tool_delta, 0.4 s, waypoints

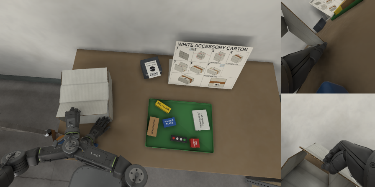R -348 844 188, -20 81 56, -6 -58 82, 2, tips 12 20 104, 17 33 102, 4 37 100, -11 38 102, -24 40 92. L -247 1090 123, 4 98 17, -49 17 -86, 25, tips 47 -88 62, 21 -120 82, 4 -130 85, -15 -122 81, -34 -103 71. Base. Camera 1066, 0 95 32, 100 0 0

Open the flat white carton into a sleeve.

R475494504500501501498t507541478i497483489m501489494r500498499l500501500 L498505512492500500485t500500500i497506506m503528520r500500500l500500500
